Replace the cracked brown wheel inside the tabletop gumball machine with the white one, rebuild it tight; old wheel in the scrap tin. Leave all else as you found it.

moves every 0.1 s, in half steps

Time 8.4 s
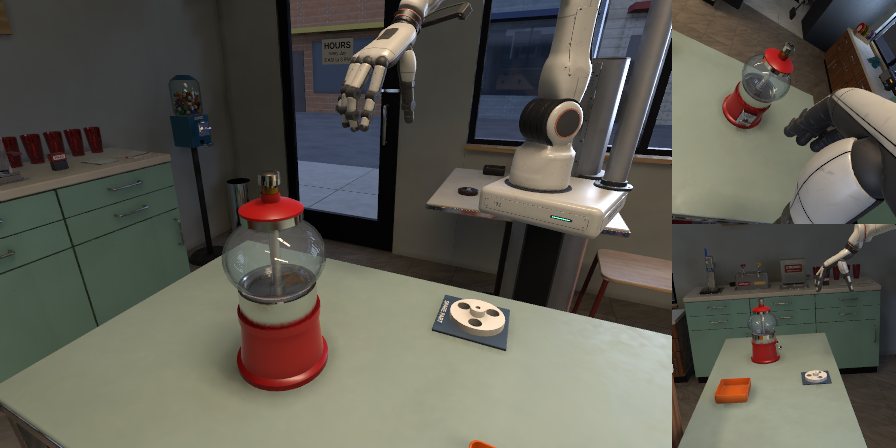C521 R525524448501600500428501431137t521485675i530648677m506649678r482650673l460647646e644441497

hold
Ri501500500r500495501
Ri502500500m501500500r500467498l502482507
Ri503500500m502500500r502420471l506440504
Rm503500500r503419436l510413471
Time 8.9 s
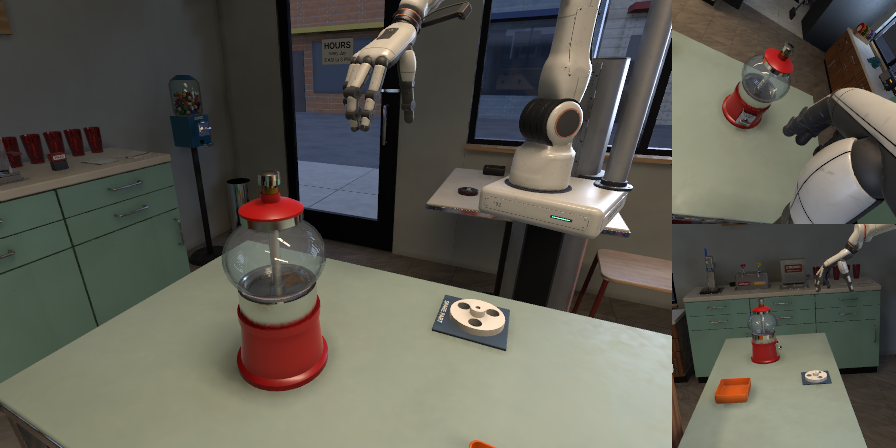C521 R525524448501600500428501431137t521484675i533648677m507649678r484584656l465601654e644441497

Rr503452429l507435435
Rr501488455l503473441
Rr501500484l500499474
Rr500501496l501500495
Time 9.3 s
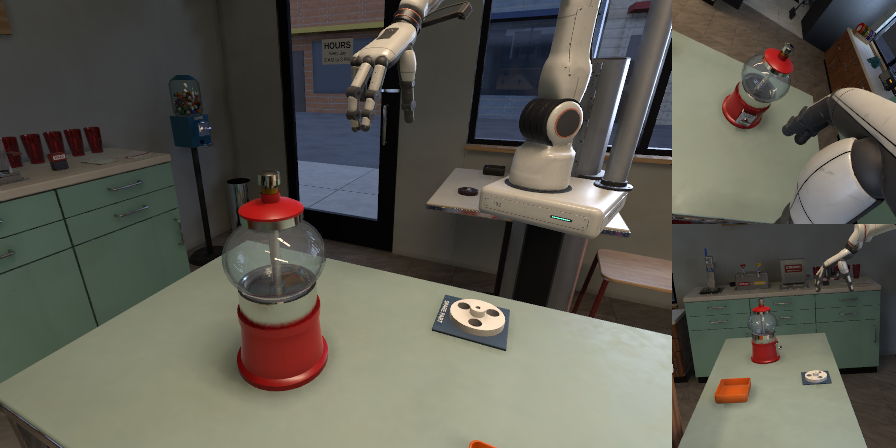C521 R525524448501600500428501431137t521484675i533648677m509649678r485557596l469554589e644441497

Rr500500498l501500497 B501499500
Rl501500497 B504494501
Rr500500499 B510485503
Rl500501498 B516476505
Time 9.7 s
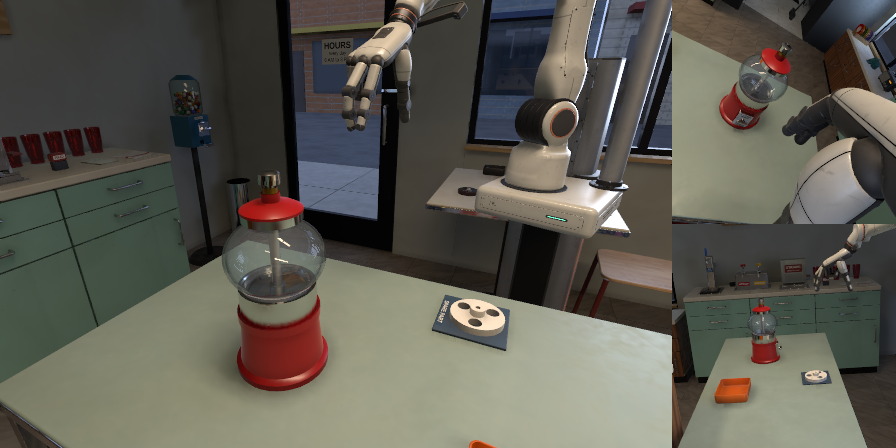C521 R523523448501600500428501430137t521484675i533648677m509649678r486557594l470554587e641441498

B522468506
B527461507
B531455508
B534450509
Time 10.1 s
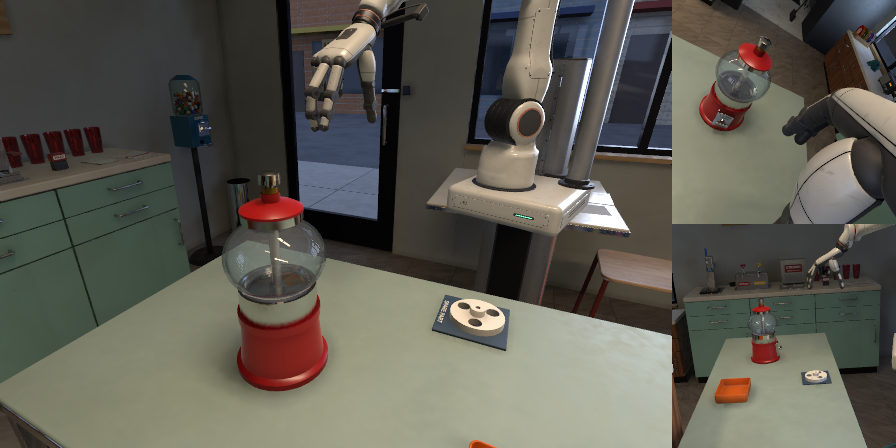C521 R501524450501600500430501429137t521484675i533648677m509649678r486557594l469555585e622441502

B536447510
B537445511
B538445510
B537447510
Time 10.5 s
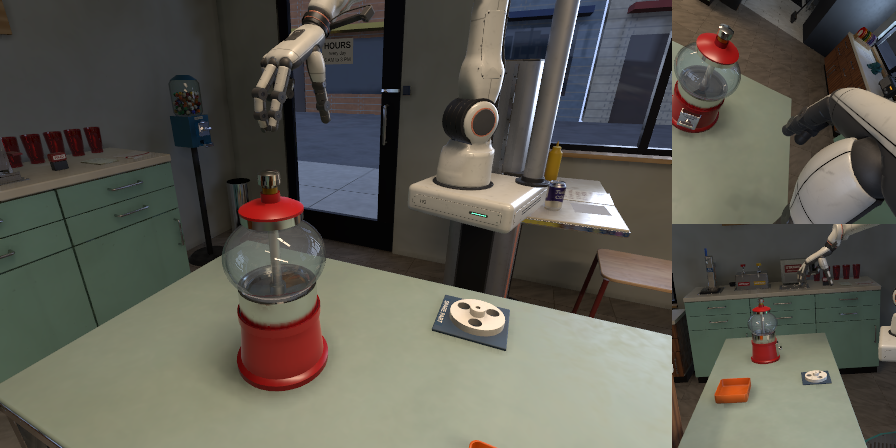C521 R478524451501600500432501427137t521484675i533648677m509649678r486557594l469555585e594441506

B534450509
B530456508
B527461508
B521469506
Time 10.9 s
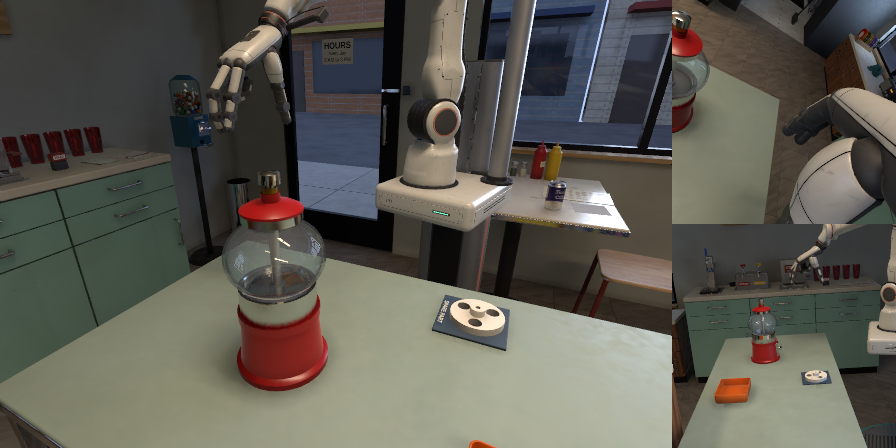C521 R453524451501600500434501425137t521484675i533648677m509649678r486557594l469555585e570441509

B516476504
B510485503
hold
hold
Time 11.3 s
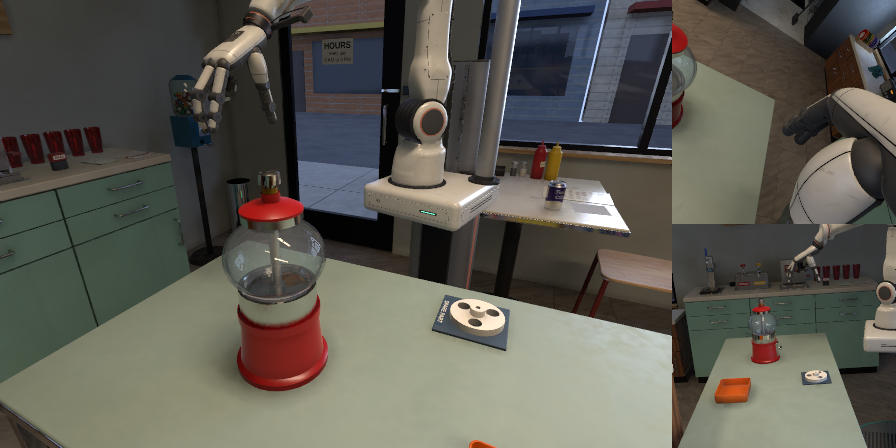C521 R447524451501600500435501424137t521484675i533648677m509649678r486557594l469555585e561441511

hold
hold
hold
hold
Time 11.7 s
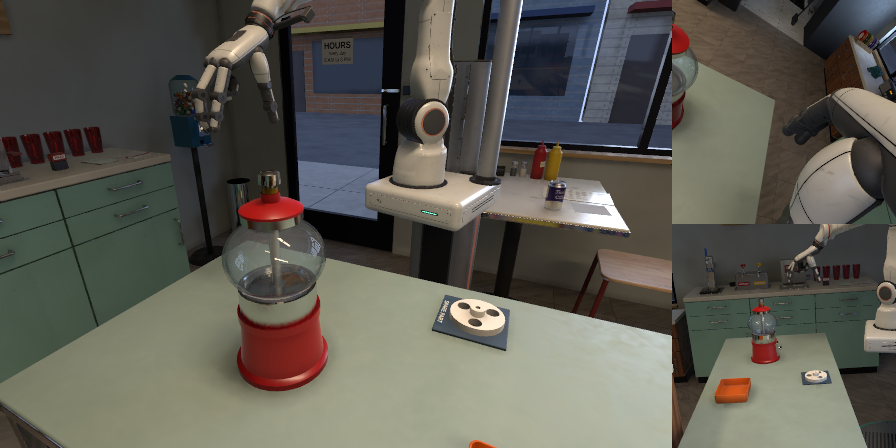C521 R448524451501600500435501424137t521484675i533648677m509649678r486557594l469555585e562441511

hold
R507496483500502500500t500503501i501494501m500497500
R514492464500506500500t500508501i501489501m500492500
R521488440500508500500t500512501i500486500m500488500
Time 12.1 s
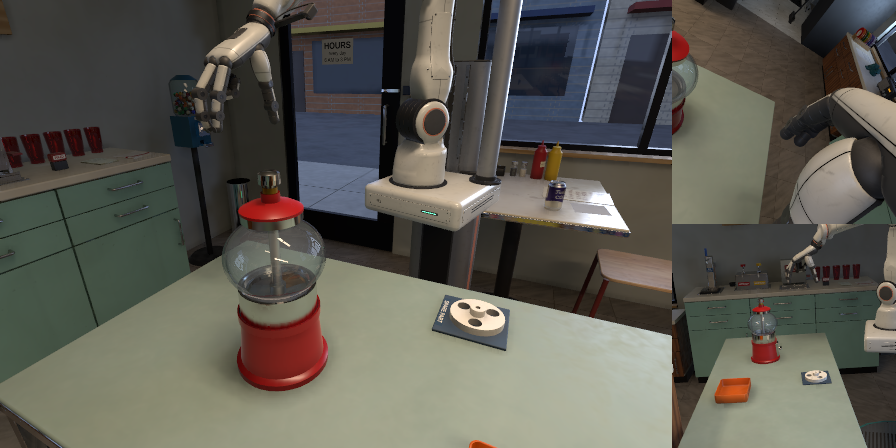C521 R449523446501600501432501426129t521491677i534639678m509643678r486557594l469555585e562441511

R528484421500510500500t500512500i500489500m500488500
R532484410499512502500t500511500i500489500m500488500
R534484406499512502500t500512500i500494500m500488500
R535482405497512501500t500506500i500495500m500495500
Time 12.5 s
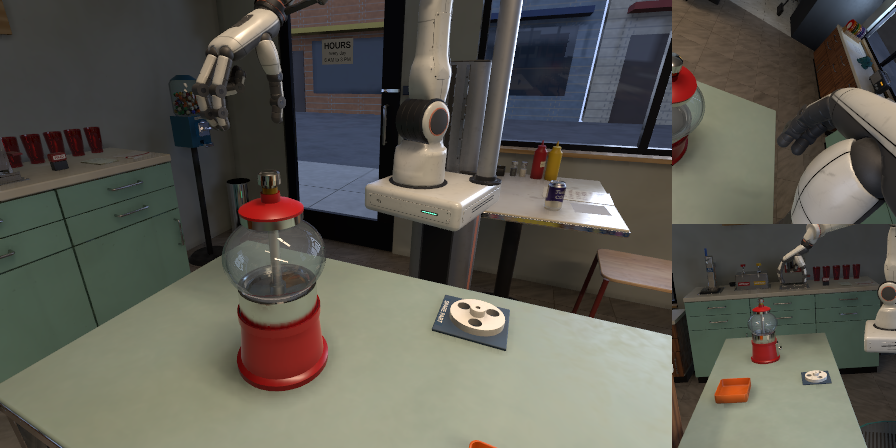C521 R457519426501600501426501433100t521506677i534626678m509627678r486557594l469555585e561441511

R533484404497514501500t500505500i500497500m500495500
R532484405497514501500t500510500i500494500m500495499r500500499l501501498
R534484406498512499500t500502500i500499500m500498500r501500500l501500499
R535484405498512499500r500500501
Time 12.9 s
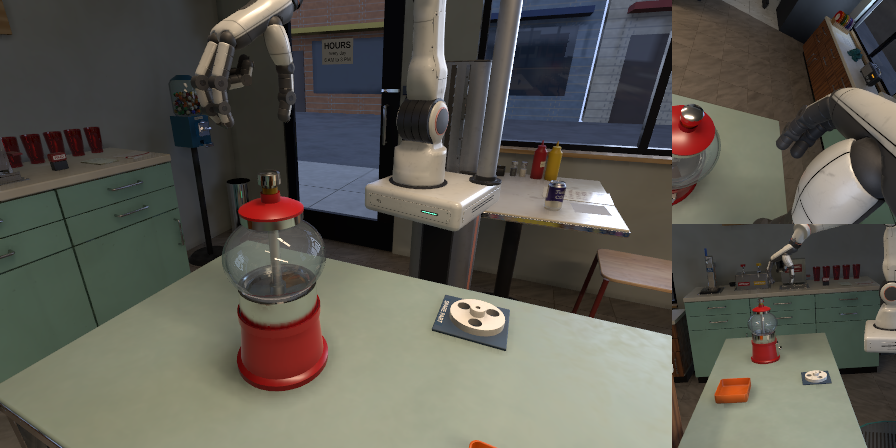C521 R464516405500600501420501441090t521512677i534622678m509624678r486557593l470555584e556441507

R532484405497514501500m500501501r500500501
R533484404497514501500
R532484410498512499500
R532484414498510499500
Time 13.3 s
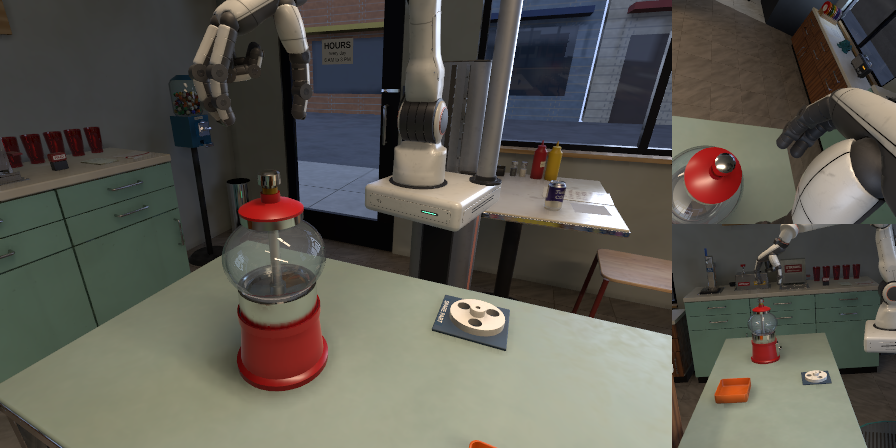C521 R471513384500600501414501449094t521509677i534624678m509624678r486557594l470555584e550442496

R528486421497510501500
R522490439497508501500
R515494462498504499500
R507496483498502499500
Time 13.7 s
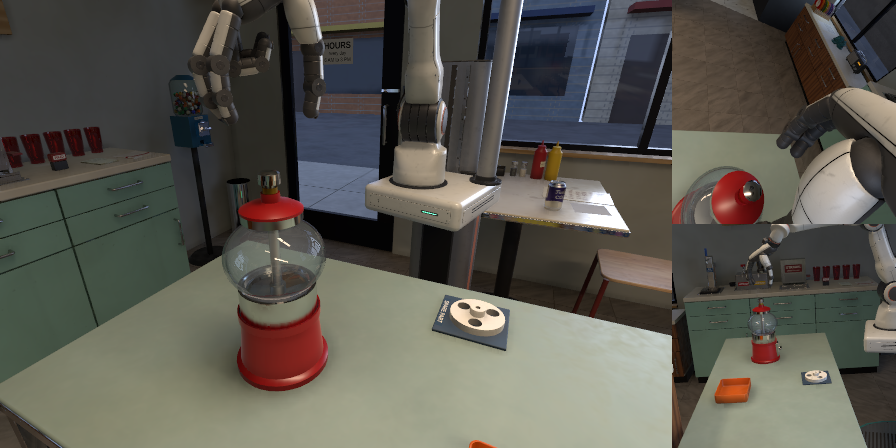C521 R476511372500600501411500454094t521509677i534624678m509624678r486557594l470555584e547445486

hold
hold
hold
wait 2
R501496505
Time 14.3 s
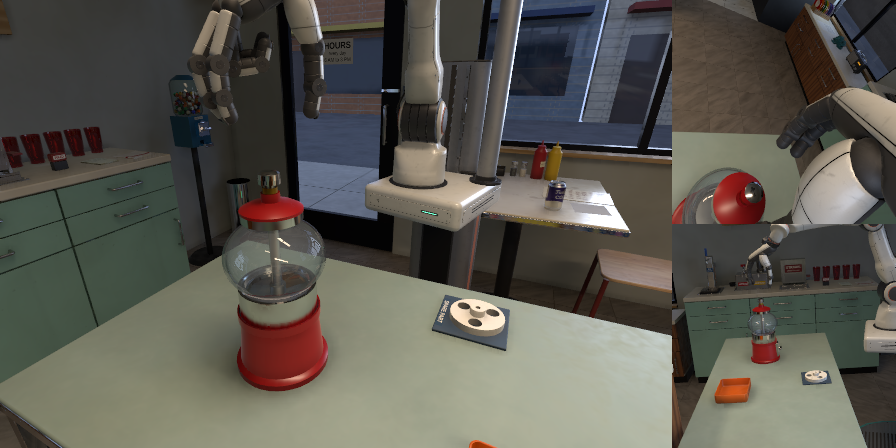C521 R476511371500600500411500454094t521509677i534624678m509624678r486557594l470555584e547445485

R500496507
hold
hold
hold
R501498503500504500500t500506500i500494500m500494500
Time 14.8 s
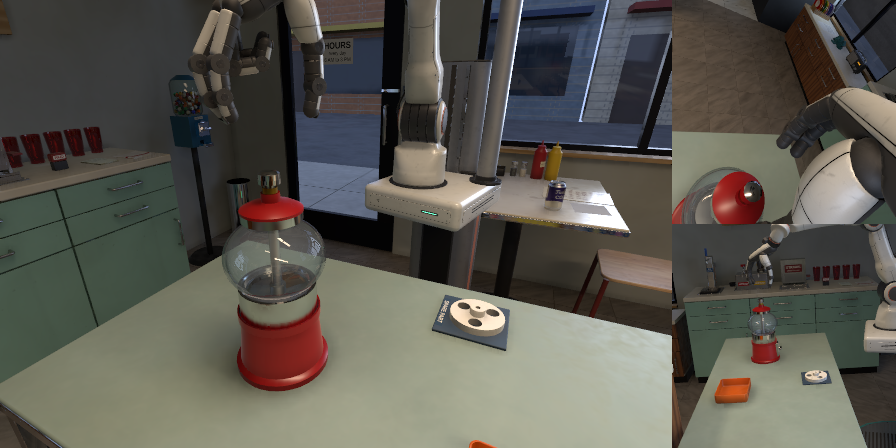C521 R476511372500600500411500454094t521509677i534624678m509624678r486557594l470555584e547445486

R499500502500510500500t500512500i500489500m500489500
R499504502500518500500t500512500i500488500m500488500
R501508503500526500500t500511500i500488500m500488500
R501508503500532500500t500509500i500488500m500487500
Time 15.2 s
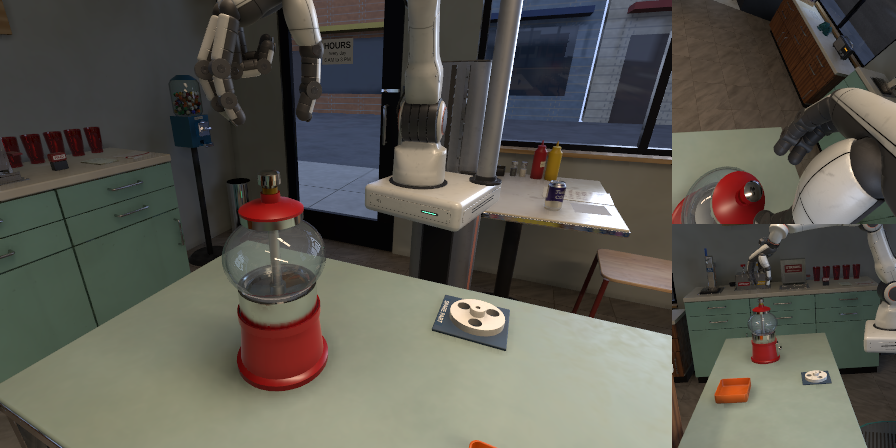C521 R476512372500600500406500466067t522522677i534610678m509611678r486557594l470555584e547446483

R499508502500538500500t500509500i500495500m500494500
R499510502500542500500t500508500i500495500m500494500
R499512502500542500500t500503500i500497500m500496499r500500499
R499510502503542499500t501516497i499488498m500488497r500501496l500501497
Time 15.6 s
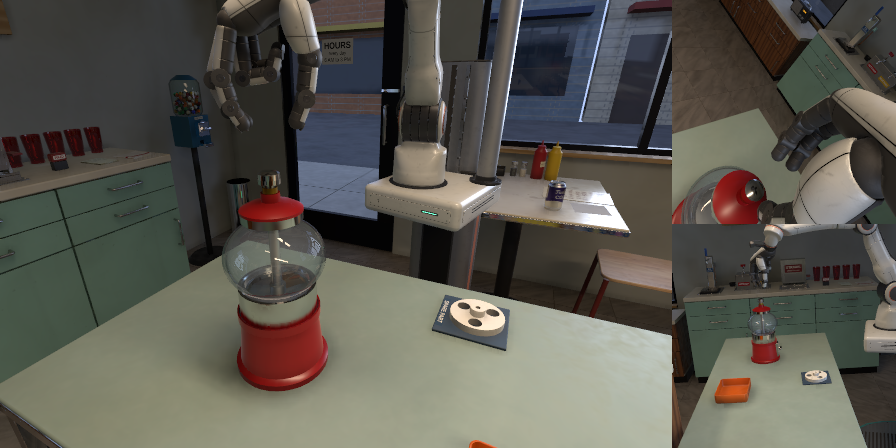C521 R475515372500600499400500496048t522532677i534601678m509601678r486557594l470555584e545448476

R499510502503542499500t499500500i500499500m500499500r499500500l500501500
R499512502501542498500t499498501r500500501l500500501
R499512502501542498500
R499510502502540501500t500498500
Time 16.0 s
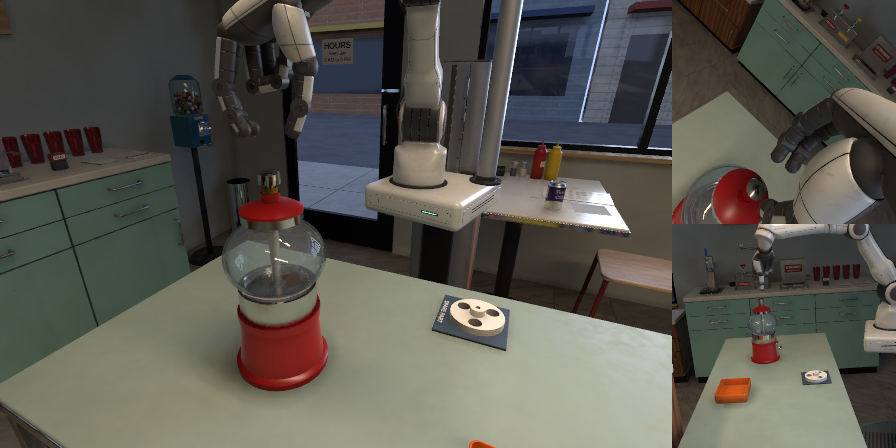C521 R475517371500600500404500528045t521533677i534600678m509599678r486557594l470555584e543454466

R499510502502542501500
R499510502501542498500
R499512502501542498500
R498512503501540498500
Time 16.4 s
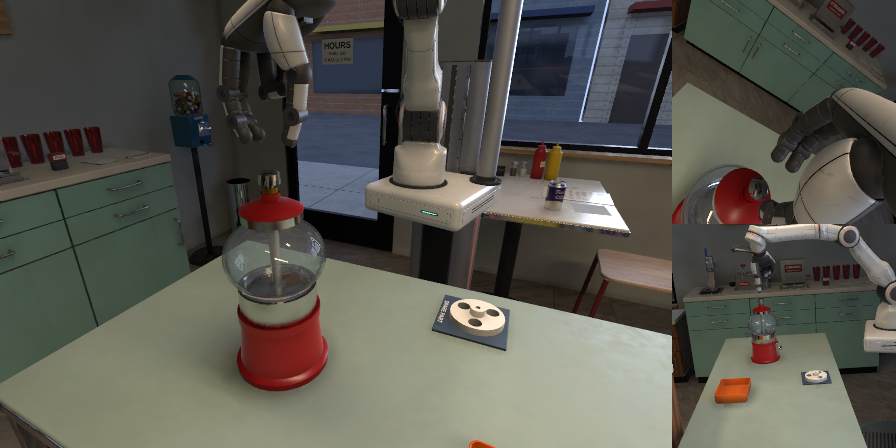C521 R475519371499600500418499557046t521533676i534600678m509600678r486557594l470555584e539462455

R498512503501540498500
R498510503501536498500
R498510503501530498500
R498506503501520498500
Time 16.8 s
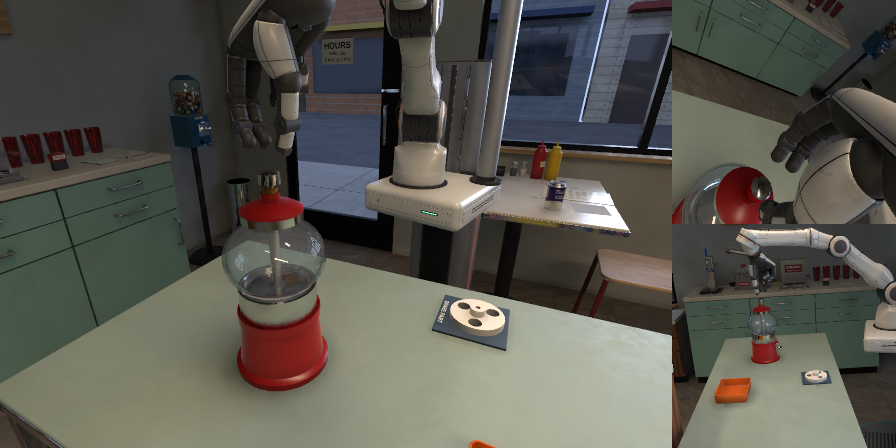C521 R474521371499600500436499577046t521533676i534600678m509600678r486557594l470555584e535472446

R498506503501512498500
hold
R500500504
hold
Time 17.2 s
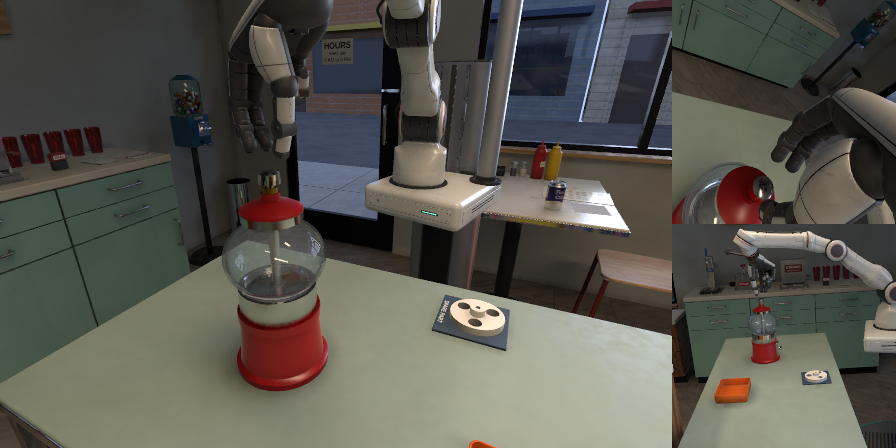C521 R474522371500600500440499580046t521533676i534600678m509600678r486557594l470555584e534475443

hold
R498516503t500502500i500498500m500499500
R496532502501502498500t501506499i500497499m500497499r500500499l500500499
R498536503t500502500i500498500m500499500r499500500l501500500
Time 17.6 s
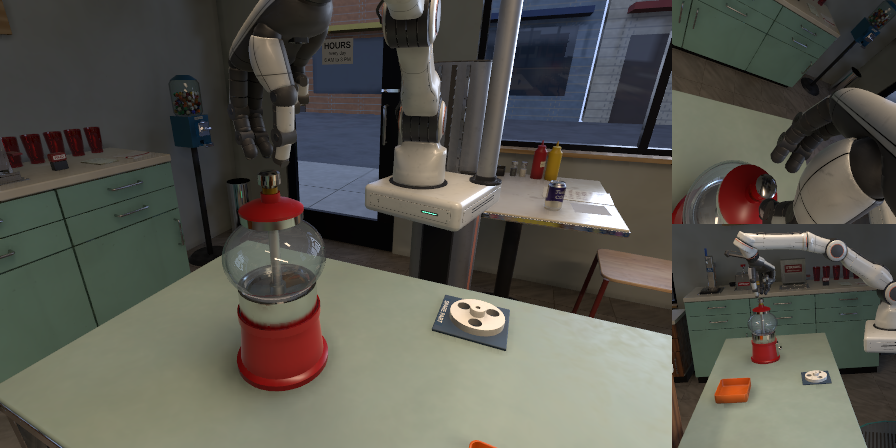C521 R474525371500600501440499580044t521534676i534599678m509599678r486557594l470555584e534476443

R498530503t500506499i500497500m500496499r500500499l501500499
R500524504t500498500i500500501m500501500r500500501l500500501
R500524504i500501500
R501514503t500497501
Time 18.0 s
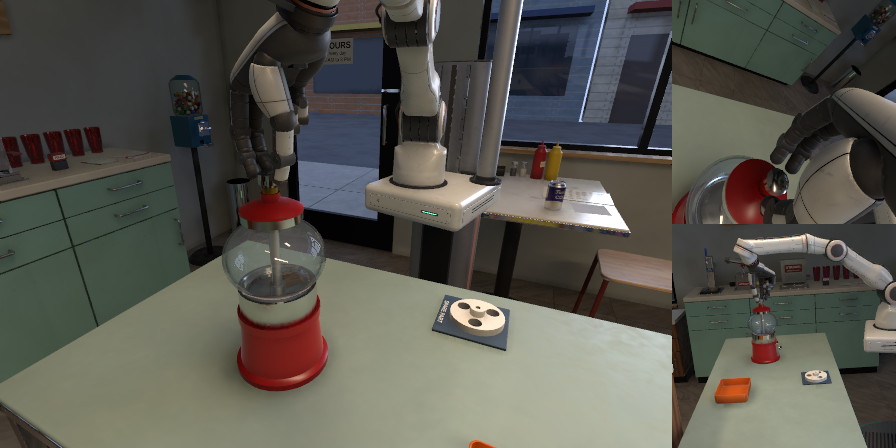C521 R474532371500600501441499581039t521537676i534597678m509597677r486557594l470555584e534475444

hold
R500498504498500499500
R500498504t500504500i500495500m500495500
Rt500510500i500489500m500489500
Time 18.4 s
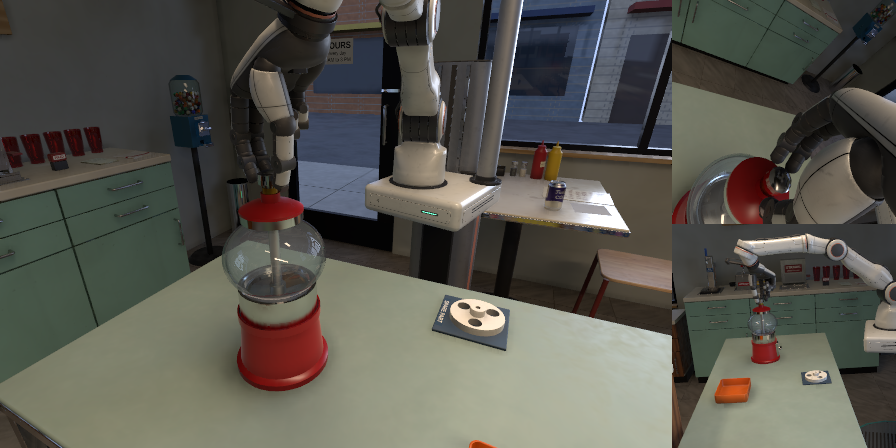C521 R474533371501600501441500581040t521536677i534597678m509597678r486557594l469555585e534475444

Rt500506499i500498500m500498500r500500499l501500499
Rt501520495i499492498m500493497r500500496l501501497
Rt500499500i500499500m500496500r499500500l501500500
Rt501510498i499494499m500494499r500500499l501500500
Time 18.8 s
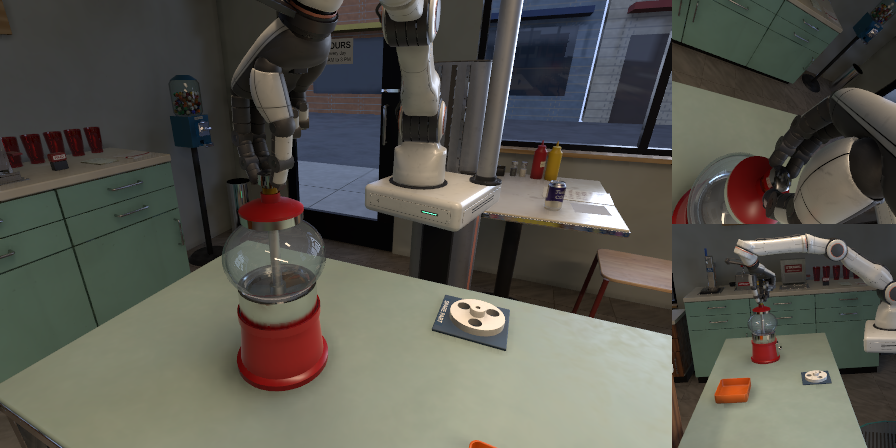C521 R474533371501600501441500581025t521544676i534591678m509590677r486557592l470556583e534475444

Rt503526491i498485496m500489496r500501497l500500498
Rt505543481i497478492m499483491r500500496l501500496
Rt505542482m499483492r500500496l501501496
Rt505542482i496477492m499482492r500500496l501501496
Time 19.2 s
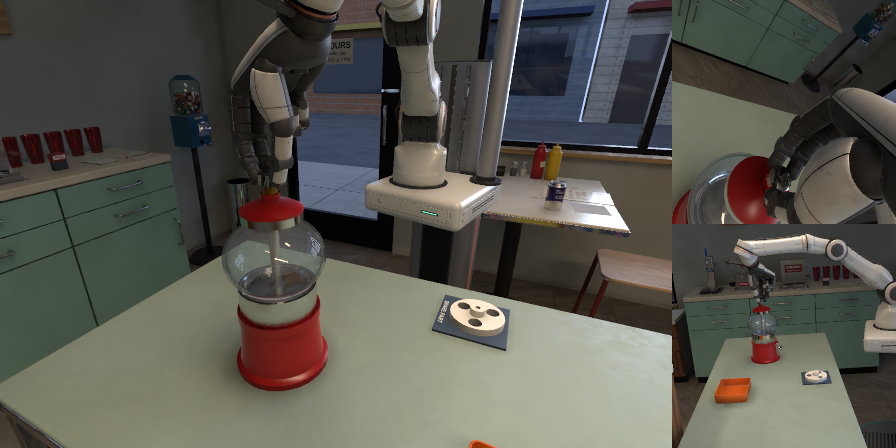C521 R474533371501600501441500581021t521546675i534589678m508587676r486557589l470556581e534475444

Rr500501496
Rt505540483i496478492m500483493r500501496l500501497
Rt505537485i497480493m500485494r500501496l500501497
R497496505500486500500t504532488i497482494m500487495r500501496l500501497
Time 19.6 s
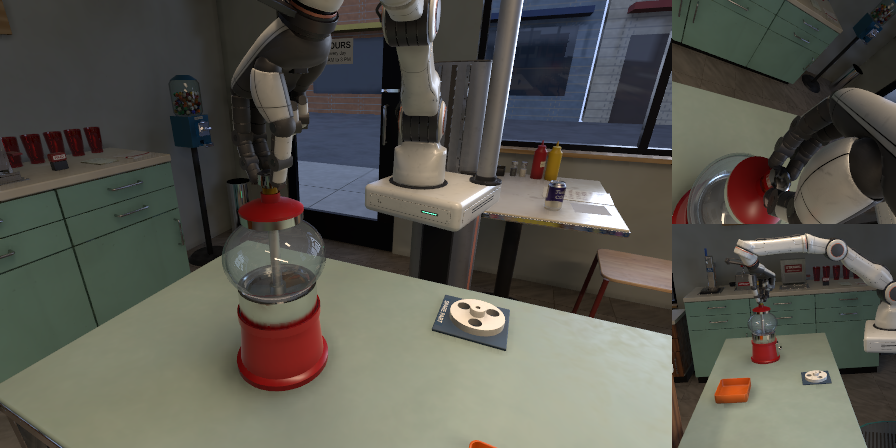C521 R474533371501600501441500581021t521546676i534589678m508587676r486558584l470558576e534475444

R497496505500462500500t504530489i497484494m500488495r499501497l500501497
R499498506499446502500t503527490i497485495m500489495r499502498
R499498506499440502500t503526491m500490496r499502498l500501498
R500498504497452501500m500491496
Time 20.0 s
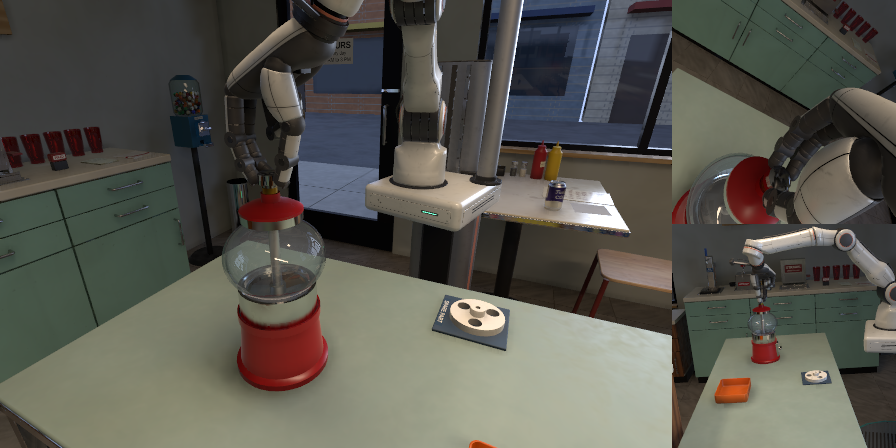C521 R474533371501600501416500555022t522545676i534589678m508587676r486560580l469559573e539463454

R498498503497478501500t503530490i497484495m500490496r500502499
Rt503531489i497483495m500489496
Rt503533488m500488495
Rt503532488
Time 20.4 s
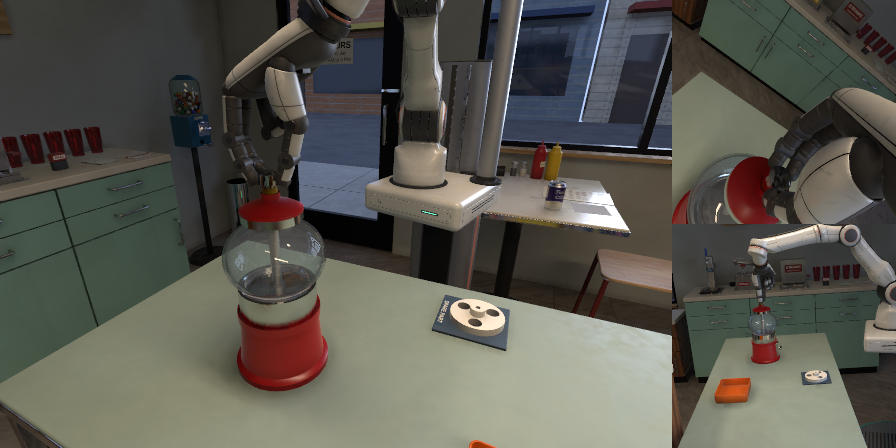C521 R474533371501600500412500547021t522545676i534589678m508587677r486562579l469559572e540460458

R498498503500494500500t502530489m500489495
R498498503500486500500t502528490i498484495m500490496
R498498503500470500500
R498498503500450500500t502527491i497485495
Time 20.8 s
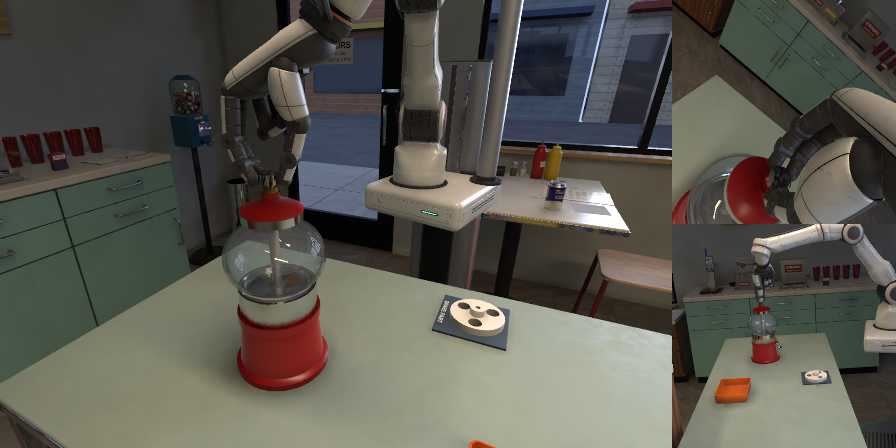C521 R474533371501600501405500532021t521545676i534589678m508587677r486562579l469559572e541457461

R498498503499432502500t502526491i497486495m500491496
R498498503497418501500
R500498504497416501500t503526491
R500498504497420501500t503529490i497485495m500490496
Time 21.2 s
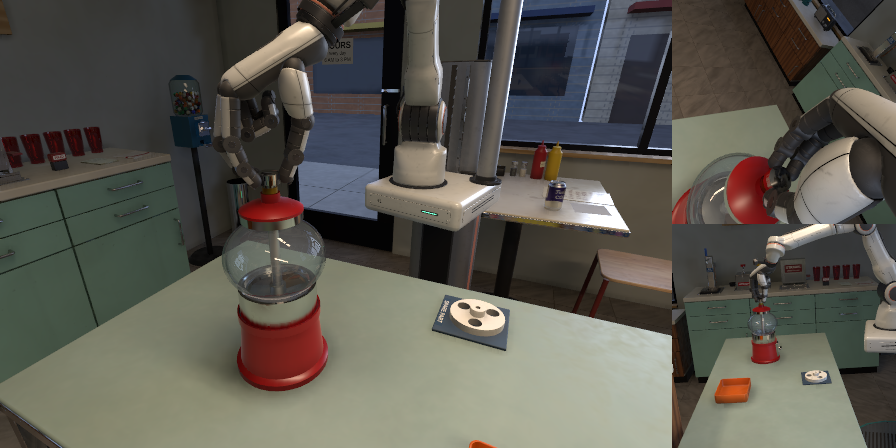C521 R474533372501600502404501473022t522545676i534589678m508587677r486562579l469559572e544449476

R500498504497426501500t503530489i497484495m500489495
R500498504496434500500t503531488i497483494
R501498503497444498500
R501498503498450499500
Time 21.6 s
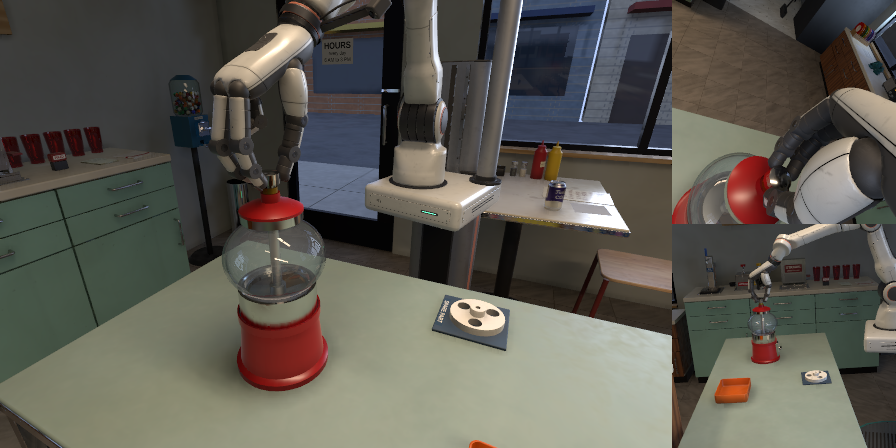C521 R474533372501600502424502435021t522546675i534589678m508587676r486562579l469559572e544446485

R501498503497452501500i497482494m501488495
R501498503498452499500t503532488
R499498502498454499500m500487495
R501498503498452499500
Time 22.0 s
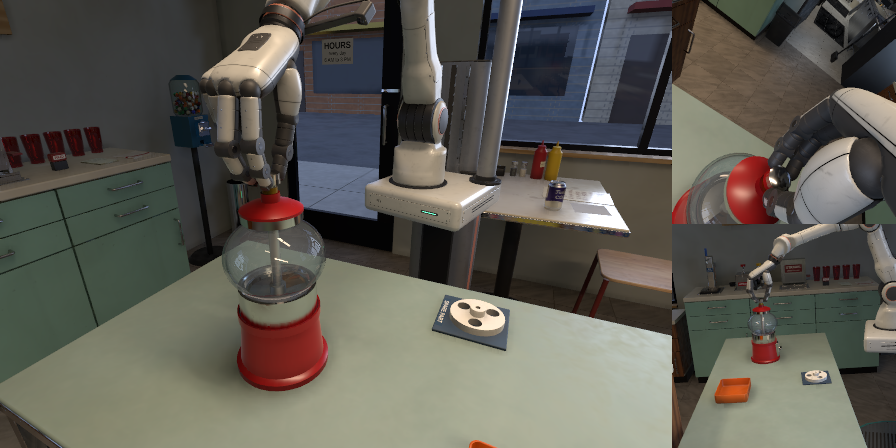C521 R474533372500600501452501412021t522546676i534589678m508587677r486562579l469559572e542446486

R502498501498452499500t503531489m500488495
R502498501498450499500t502529489i497483494
R502496501498448499500
R502496501499446497500t502528490i497484495m500489495
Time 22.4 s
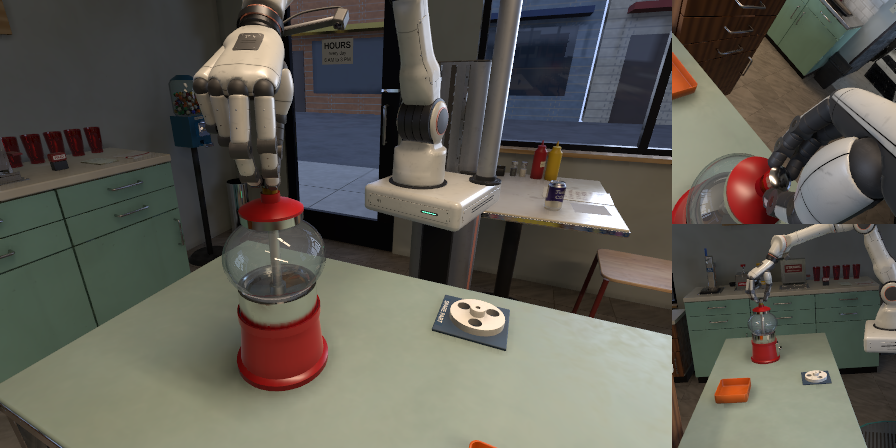C521 R473533372500600501493501400021t521546676i534589678m508587677r486562579l469559572e537448484

R502498501499442497500
R502498501499434497500
R503498502500426500500
R503498502501424498500
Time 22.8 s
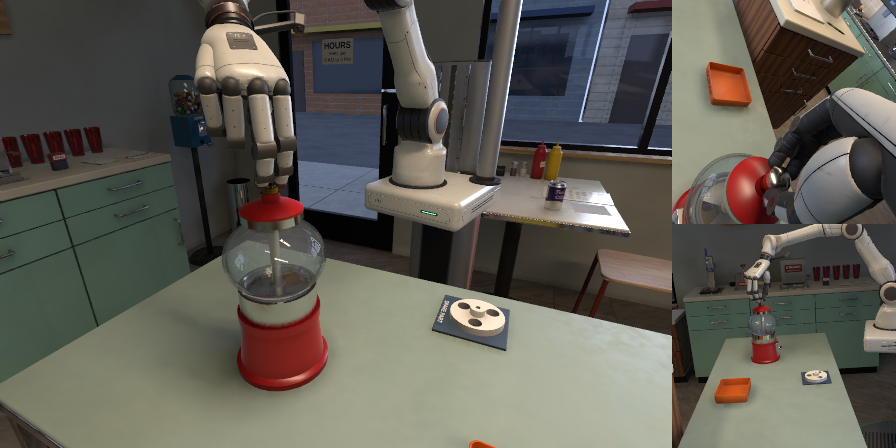C521 R473533371499600500544500410022t521546676i534589678m508587677r486562579l469559572e527454476

R503498502501424498500
R502498504501424498500t503527491
R502498504503428499500m500489496
R503498502504436498500
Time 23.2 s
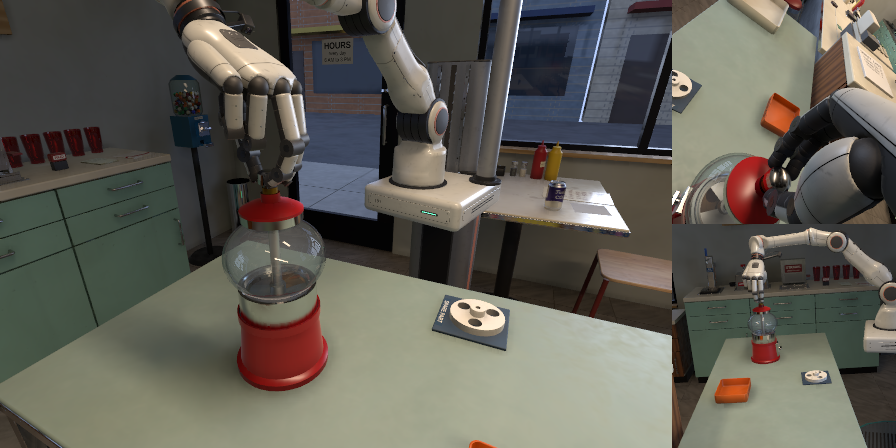C521 R473533371499600499582500442022t521545676i534589678m508587677r486562579l469559572e514468463

R502498504504454498500
R502498504504472498500t502520494i498489497m500492497
R504498505503486499500t500507498i499496499m500497499
Rt500499500i500501500m500501500
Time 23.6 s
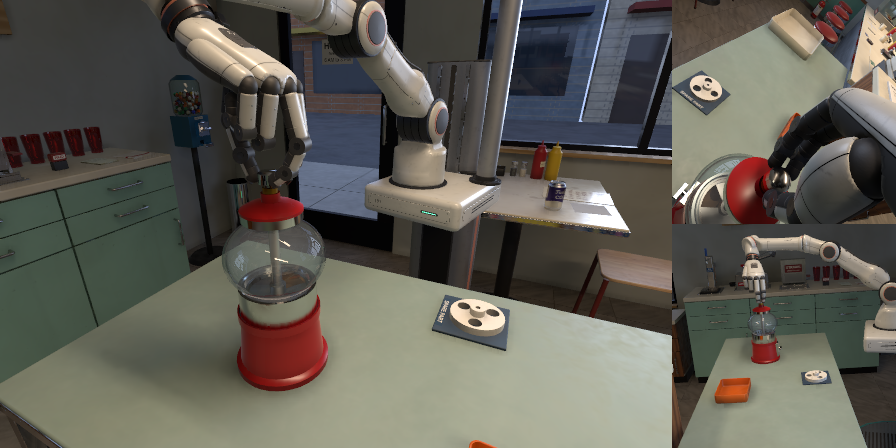C521 R473533371501600499594499465023t521544676i534589678m508587677r486562579l469559572e509479455

Rt500499500i500501500m500502500
Rt500499500i500502500m500502500
Rt500499500i500503500m500502500
Rt501496500i500506500m500506500r500499502l500499502
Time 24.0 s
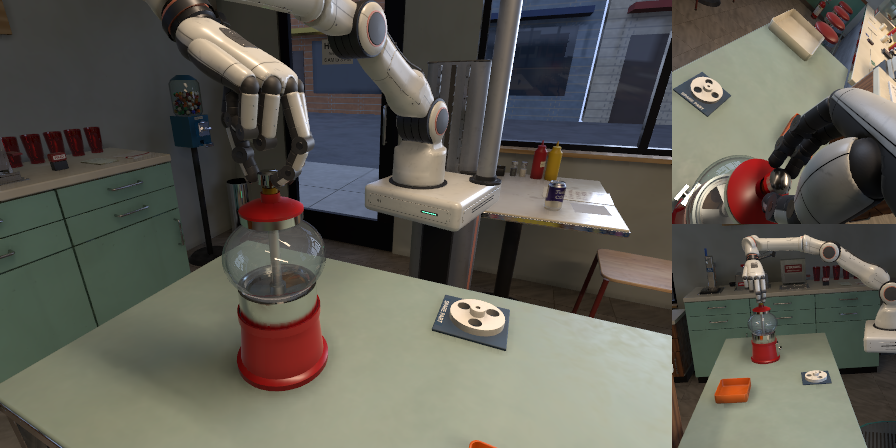C521 R474533371501600500593499464029t520541676i534592678m508590677r486562580l469559572e509480455

Rt501493500i500506500m501508500r500500505
Rr500499506l500499506
Ri500502500r500495507l502496506
Rr500497508l501498507
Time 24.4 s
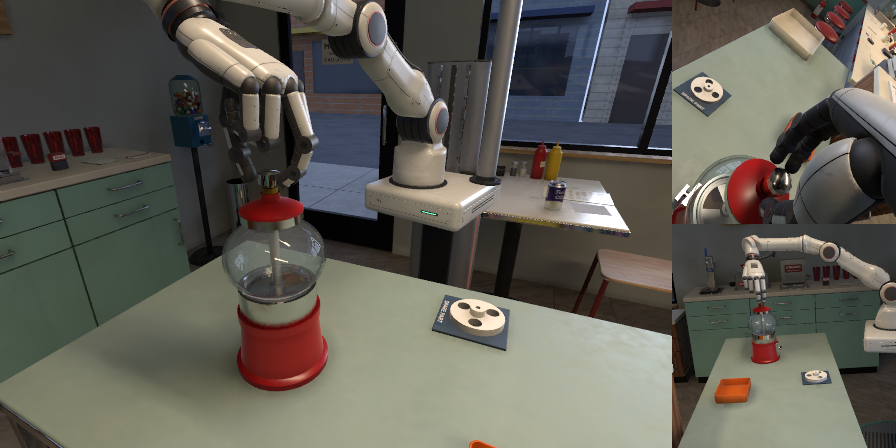C521 R473533371501600500593499464042t521535676i534598678m509598677r486557588l469556579e509480455

Rl501499505
Rr500500503l500501504
Rr500500502l501500503
hold
R501498503500502500500t500502500i500498500m500498500r500500501
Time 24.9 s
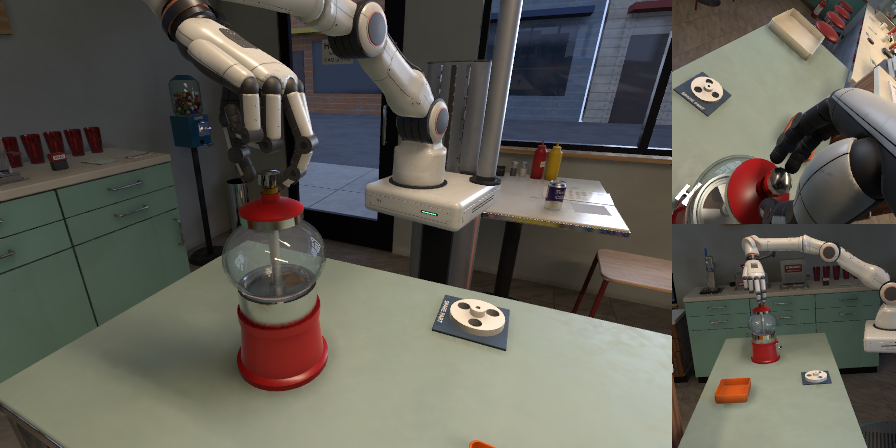C521 R473533371501600500593499464042t521534676i534598678m509598677r486557593l470556584e509480455

R501498503500510500500t501508499i499496499m500497499r500500499l500500499
R501498503500522500500t500501500i500499500m500499500r500500501l500499500
R501496503500540500500t500508498i499496499m500497499r500500499l500500499
R501496503499556502500t499498501i500501501m500501501r500500501l500500501
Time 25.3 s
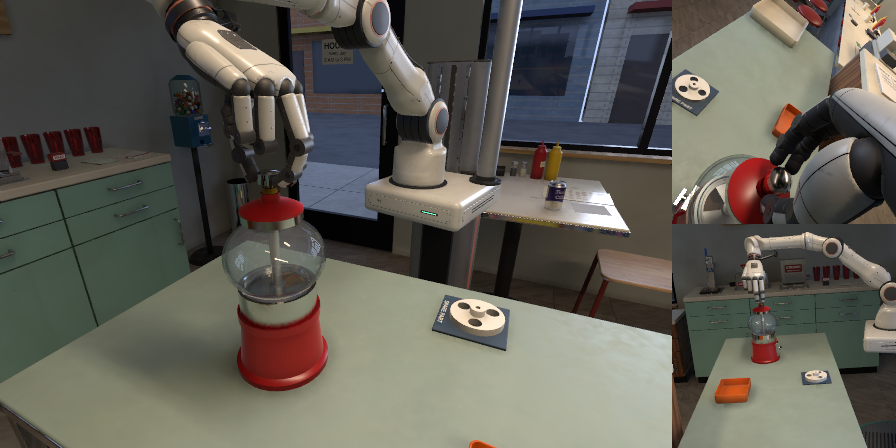C521 R473533371501600501586500449035t522539676i534595678m509595677r486557593l470555584e512473459

R502496504499566502500m500501501
R502496504497574501500
R501496503496578502500i500501500
R501496505496576502500
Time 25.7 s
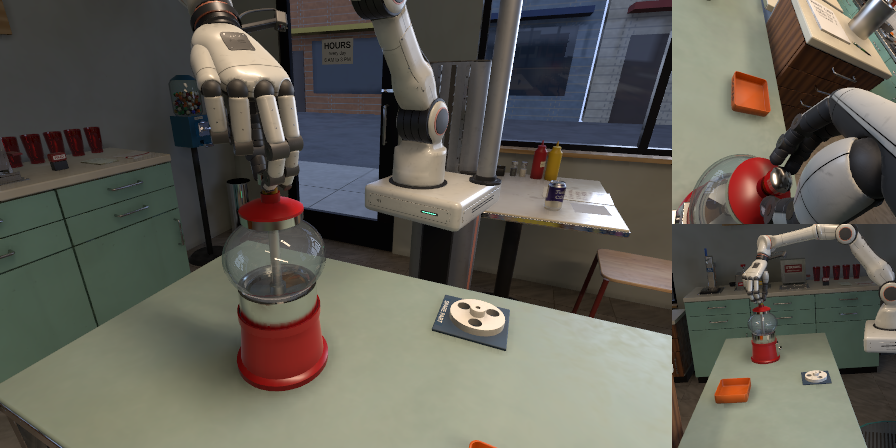C521 R473533371501600502547501412038t521537677i533596678m509596678r486557594l469555585e523457472

R502496504496574502500
R503496502498574503500
R503496502498566503500
R503496502498556503500
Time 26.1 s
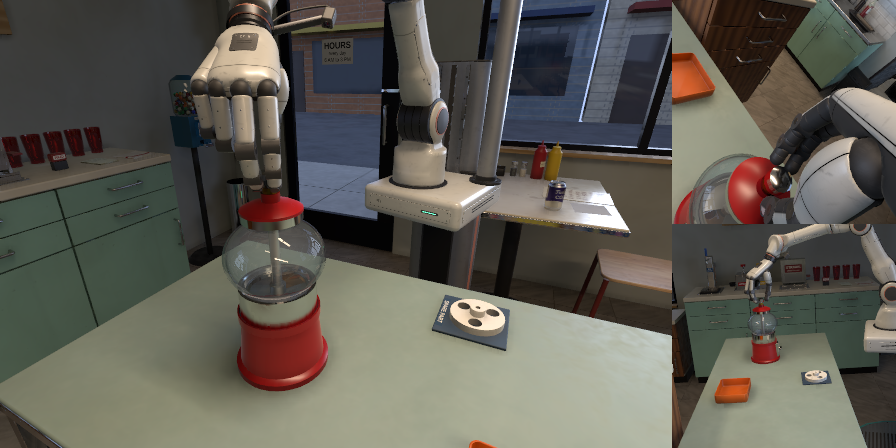C521 R474533372502600502501502400038t521537677i533596678m509596678r486557594l469555585e535449482

R501496503498550503500
R501498503499548502500
R503498502501548503500
R503496502501548503500
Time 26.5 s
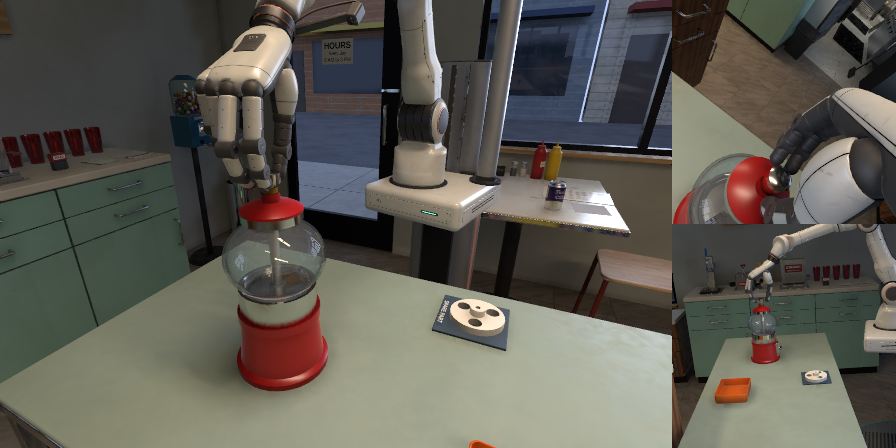C521 R474533372502600501459502409038t521537677i533596678m509596678r486557594l469555585e541446486

R503496502501548503500
R502496501501546503500
R502498501501546503500
R502498501501550503500
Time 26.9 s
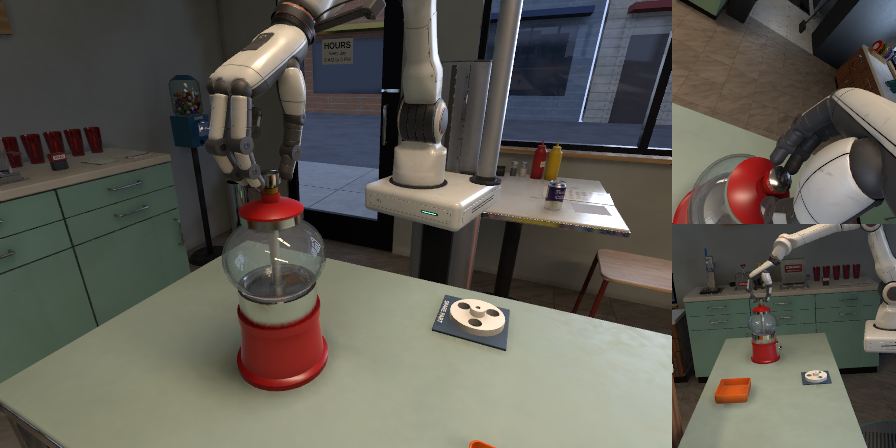C521 R474533372502600501432501426038t521537677i533596678m509596678r486557594l469555585e544445486

R502498501502556501500
R502498501502560501500
R501498503501562503500
R502498501502572501500
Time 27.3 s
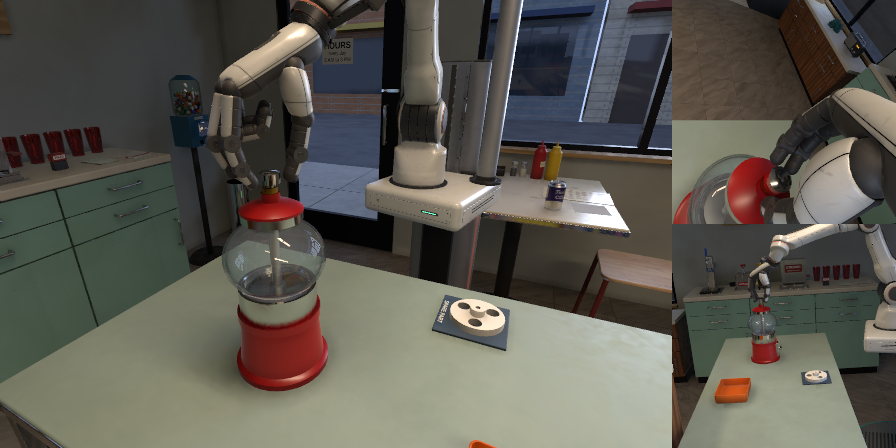C521 R474533372501600500406501466038t521537677i533596678m509596678r486557594l469555585e545447481

R500498500502584501500
R500500500504586500500
R502500501504582500500
R502500501503580499500
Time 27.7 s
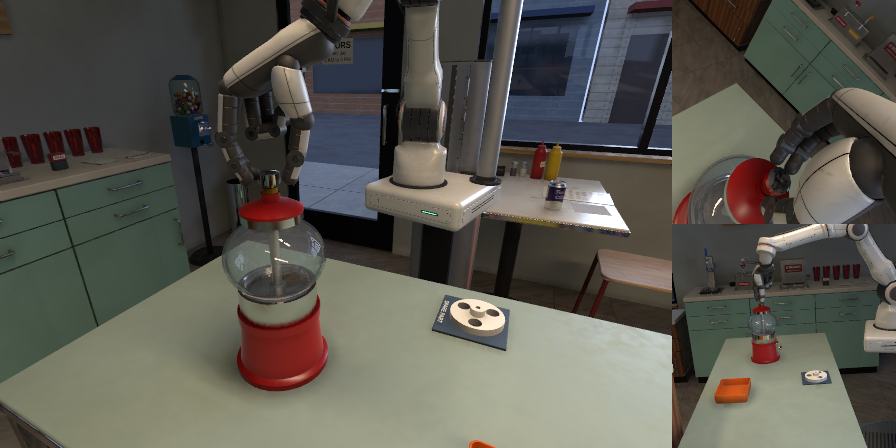C521 R474533371500600500404500528038t521537677i533596678m509596678r486557594l469555585e542455464

R501500503503574499500
R501500503503568499500
R502500501503560499500
R502502501502544497500
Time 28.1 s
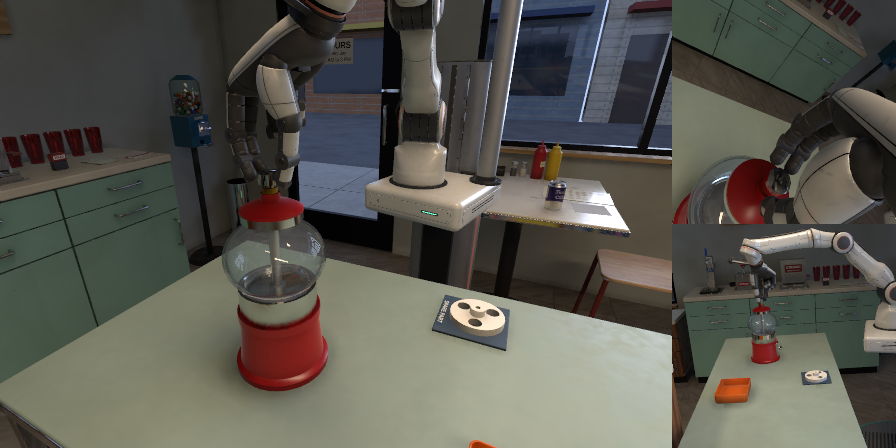C521 R474533371499600500427500569038t521537677i533596678m509596678r486557594l469555585e536469448

R501502503502528497500t501505500i500495500m500496500
Rt501506500i500494500m500495500
Rt500506500i500494500m500495500
R500498504500500500500t500505500i500495500m500495500
